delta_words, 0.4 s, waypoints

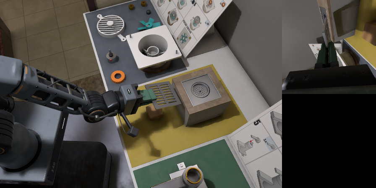R -3 662 372, 88 32 34, -30 95 -12, 4. Camera 816, -4 87 50, 100 5 0

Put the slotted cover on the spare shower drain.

R right 75 up 16 away 19 tipnear 1 cw 2 tipleft 2 close 4
